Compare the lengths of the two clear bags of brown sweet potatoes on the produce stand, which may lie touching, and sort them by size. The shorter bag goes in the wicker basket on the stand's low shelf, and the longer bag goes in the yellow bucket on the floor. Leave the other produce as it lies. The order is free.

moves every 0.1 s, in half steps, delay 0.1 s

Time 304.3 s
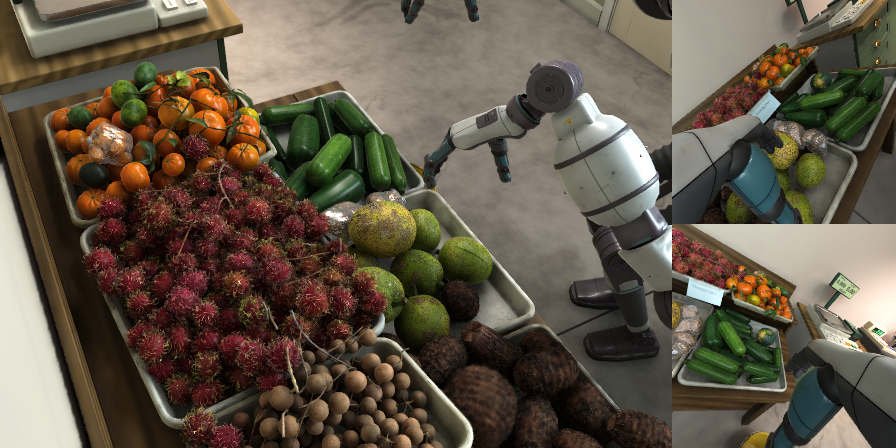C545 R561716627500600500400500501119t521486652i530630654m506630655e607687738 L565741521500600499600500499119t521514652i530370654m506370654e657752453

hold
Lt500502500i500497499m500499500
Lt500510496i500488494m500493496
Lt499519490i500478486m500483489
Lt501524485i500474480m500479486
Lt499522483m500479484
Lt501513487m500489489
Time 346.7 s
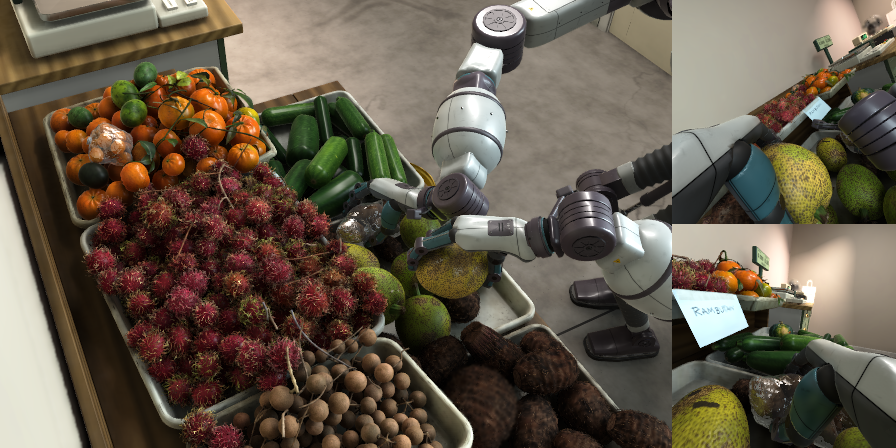C545 R514782528450586496456479588062t521523653i530602655m506609654e590723611 L550746467463592510592538490119t521519648i530377655m506380656e691764452

R504474496492500496500
R504470496492500496500
R502468498492500496500t502522497m500493500
R500464502492500496500
R504456504492498494500
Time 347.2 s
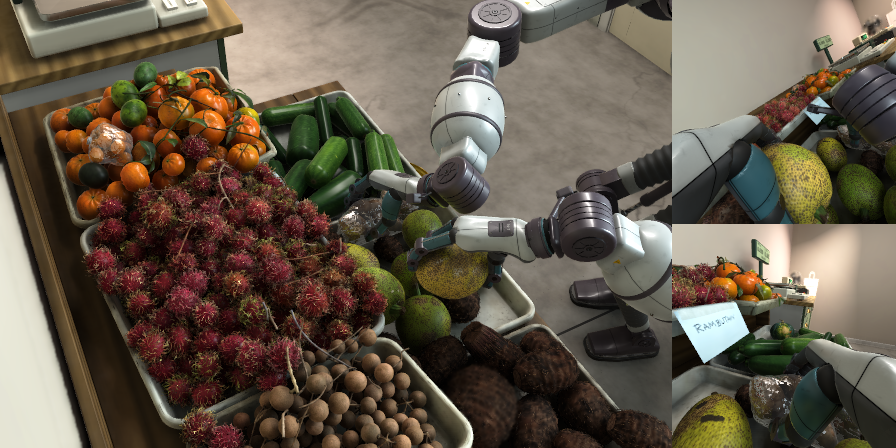C545 R515774527453588489455488589057t522523653i530598654m506603654e588720614 L550746467463592511592538490119t521519648i530377655m506380656e691764452

R506450506492496492500
R506446508494494492500e484460530
R506446512496490494500e482448536
R508442522496486492500e478448550
R510438530498482490500
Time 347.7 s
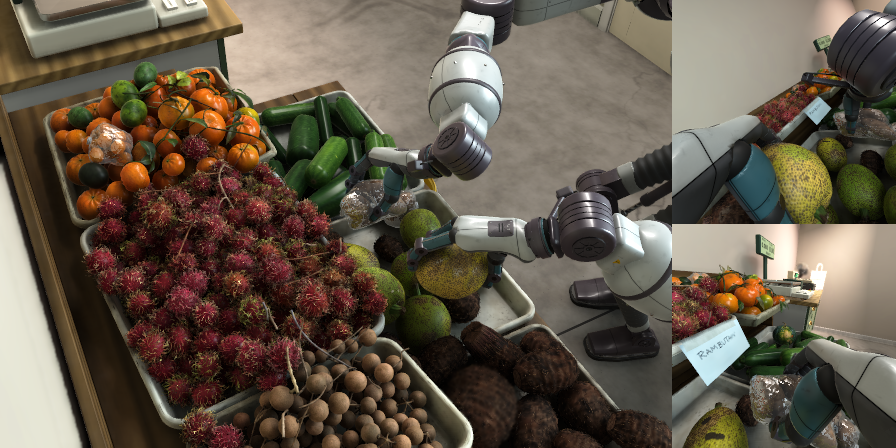C545 R516761529459590481448494585057t522523653i530598654m506603654e583709624 L550746467463592511592538490119t521519648i530377655m506380656e691764452

R508442530500482492500
R508452526502486494500
R506472514502492496500
hold
hold
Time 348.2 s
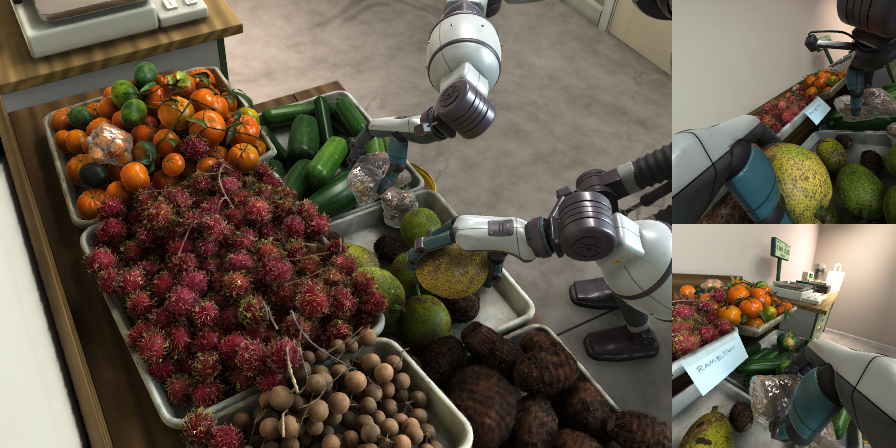C545 R518752534466591478439496579057t522523653i530598654m506603654e581703634 L550746467463592511592538490119t521519648i530377655m506380656e691764452

L502494500
R502496506
R510488530500496496500
R516480556502492494500
R521474582502490492500e487456596
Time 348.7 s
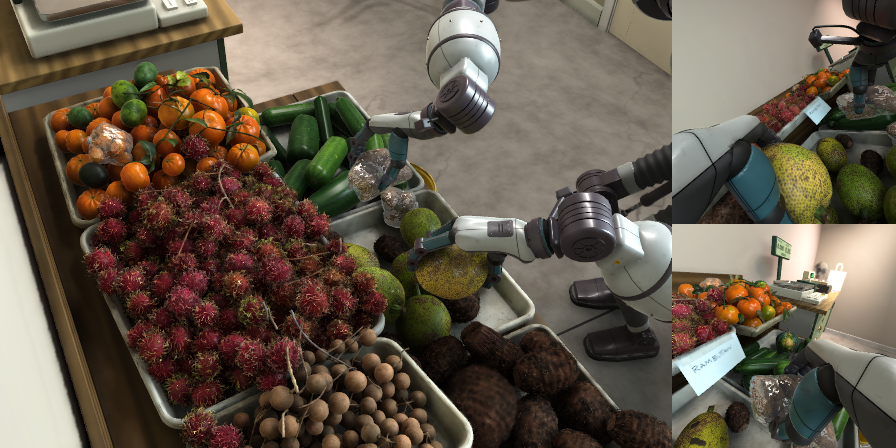C545 R520750539468592478437497578057t522523653i530598654m506603654e579701641 L550746467463592511592538490119t521519648i530377655m506380656e691764452

R527474598502490490500e489452608 L502494506
R531474606504490488500 L494496524
R533482606504488488500 L486500546
R531486606504488490500 L482500556
R533492606504490490500 L482500558
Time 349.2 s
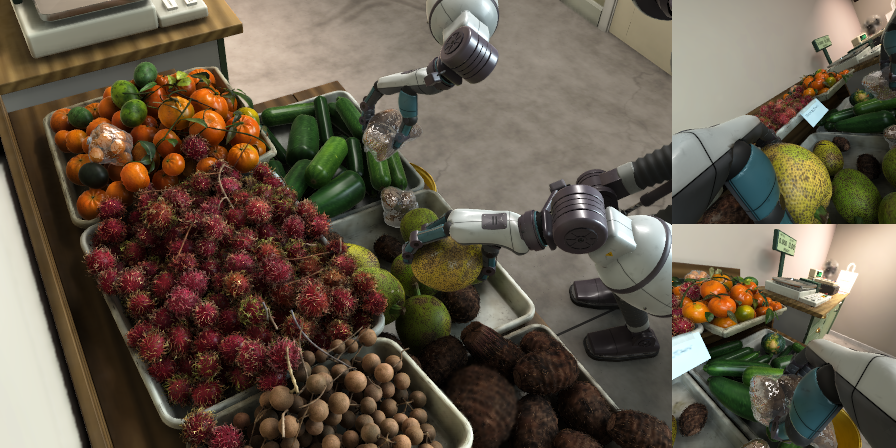C545 R529745569479595477429501570057t522523653i530598654m506603654e578694671 L547747476463592510592538490119t521519648i530377655m506380656e689763452

R535496606504492490500e519462610 L482500558
R535502606502492488500e525458610 L482500558
R533504606502492490500 L484500560502500502500
R533512606504492490500 L484502558
R531514606504494492500 L484500550
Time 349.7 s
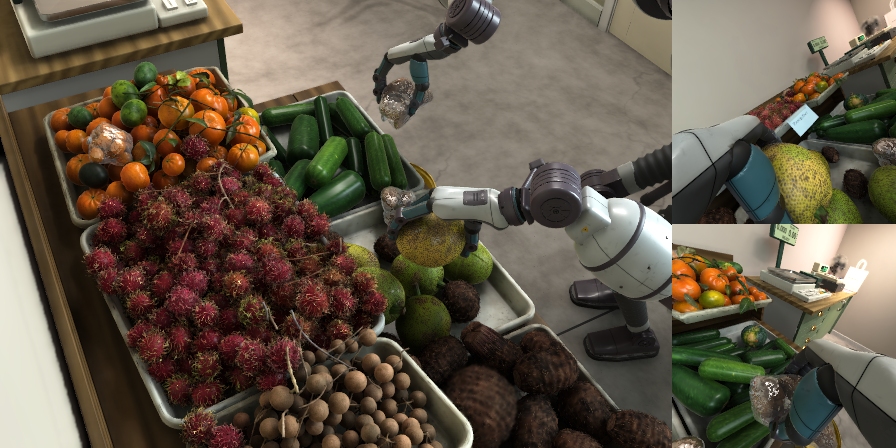C545 R538747593487597478424505565057t522523653i530598654m506603654e585689700 L542749490462592511592539490119t521519648i530378655m506380656e682764453

R531518606502494492500 L488498538e476510508
R531522604502494492500 L496496522
R529524604502494492500
R525528602502494492500
R523532602502494492500e561514595
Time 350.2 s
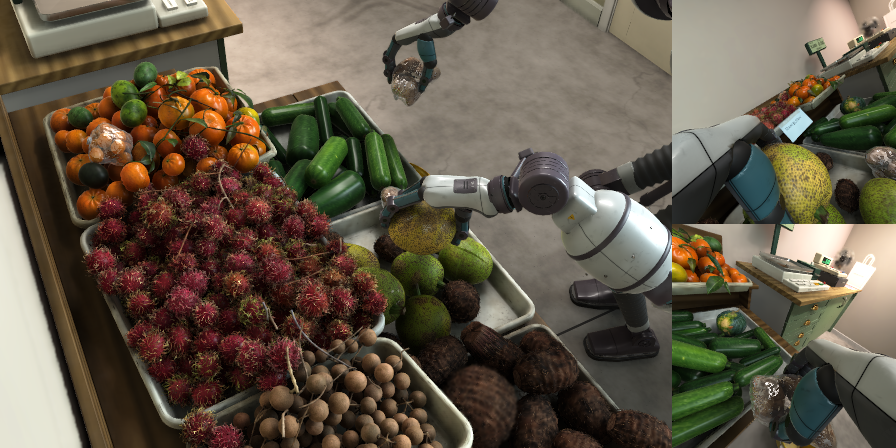C545 R546753621494597479421509561057t522523653i530598654m506603654e598693727 L540749496462592511592539490119t521519648i530377655m506380656e679765454

R521536602502496492500e563514587
R519536600500496492500e567522583
R517540600500496492500e571536581
R513544600500496492500e573534575
R511550598500496492500e575526571
